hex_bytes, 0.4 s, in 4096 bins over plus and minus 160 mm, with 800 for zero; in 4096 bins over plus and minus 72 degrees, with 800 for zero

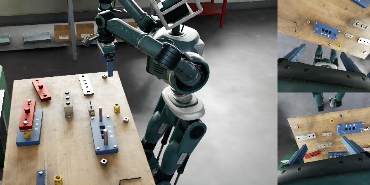R -137 767 1593, 0 100 0, 32 0 -95, 110. L -116 759 1313, 0 100 0, -32 0 95, 110. Base. Camera 1154, 1 56 83, 100 -2 0

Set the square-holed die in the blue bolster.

80080080080080080000072A8B1A72801800874711800800800
